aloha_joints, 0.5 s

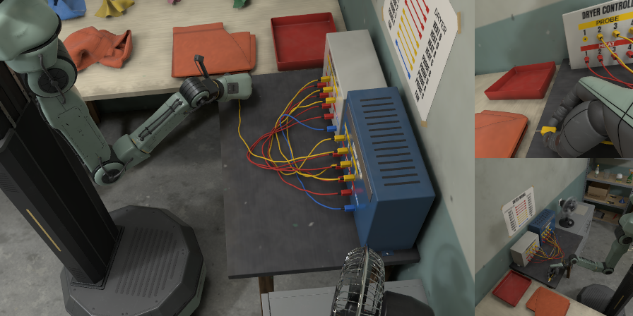R joints -40 -2 120 14 -63 48, 430 417 31, -14 73 -67, 99 16 -3, 1, tips 20 42 148, 22 69 149, 8 54 76, -13 50 68. Torso joints 592. Base. Camera 713 -761 1222, -16 58 -80, 98 17 -7
[-0.690, -0.042, 2.097, 0.247, -1.099, 0.835, 0.01, 0.020, 0.042, 0.148, 0.022, 0.069, 0.149, 0.008, 0.054, 0.076, -0.013, 0.050, 0.068, 0.592, 0.000, 0.000, 0.000]

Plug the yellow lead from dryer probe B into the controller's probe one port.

[-0.820, 0.008, 2.123, -0.201, -1.161, 1.292, 0.00, 0.022, 0.053, 0.144, 0.023, 0.058, 0.145, 0.008, 0.054, 0.076, -0.014, 0.051, 0.067, 0.592, 0.000, 0.000, 0.000]
